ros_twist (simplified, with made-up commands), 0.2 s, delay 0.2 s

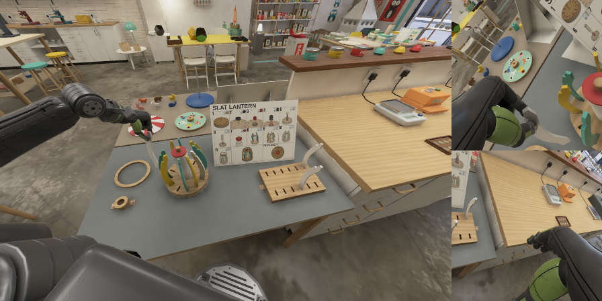R 350 -340 1197, 1 0 -100, 97 -25 1, 96, tips 15 -12 123, 21 106 124, 4 106 125, -13 107 122, -28 104 102. L 428 433 1037, 1 0 -100, -100 1 -1, 0, tips 15 -38 124, 16 -53 126, 6 -45 62, -10 -43 56, -22 -42 51. Base. Head 17 46. Camera 98 24 1409, 67 21 -72, 30 -96 0

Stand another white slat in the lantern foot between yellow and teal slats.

right_twist: {linear: {x: 0.000, y: 0.000, z: 0.000}, angular: {x: 0.00, y: 0.00, z: 0.00}}
right_gripper: {position: 0.096}
right_thumb: {thumb_x: 0.000, thumb_y: 0.000, thumb_z: 0.000}
right_index: {index_x: 0.000, index_y: 0.000, index_z: 0.000}
right_middle: {middle_x: 0.000, middle_y: 0.000, middle_z: 0.000}
right_ring: {ring_x: 0.000, ring_y: 0.000, ring_z: 0.000}
right_little: {little_x: 0.000, little_y: 0.000, little_z: 0.000}
left_twist: {linear: {x: -0.004, y: -0.047, z: -0.014}, angular: {x: 0.03, y: -0.23, z: 0.02}}
left_gripper: {position: 0.000}
left_thumb: {thumb_x: 0.000, thumb_y: 0.000, thumb_z: 0.000}
left_index: {index_x: 0.000, index_y: 0.000, index_z: 0.000}
left_middle: {middle_x: 0.000, middle_y: 0.000, middle_z: 0.000}
left_ring: {ring_x: 0.000, ring_y: 0.000, ring_z: 0.000}
left_little: {little_x: 0.000, little_y: 0.000, little_z: 0.000}
cmd_vel: {linear: {x: 0.000, y: 0.000}, angular: {z: 0.00}}
head: {pan: 0.00, tilt: 0.00}
